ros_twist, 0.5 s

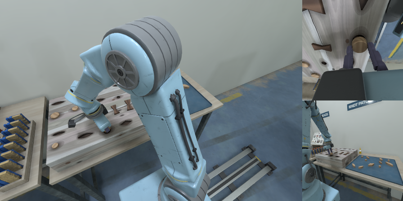R 418 183 136, 4 -11 -99, -97 -26 -1, 33. Base. Camera 13 148 629, 63 -32 -71, -45 -89 0

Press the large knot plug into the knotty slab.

twist: {linear: {x: 0.000, y: 0.005, z: -0.023}, angular: {x: -0.03, y: -0.01, z: 0.00}}
gripper: {position: 0.000}
cmd_vel: {linear: {x: 0.000, y: 0.000}, angular: {z: 0.000}}
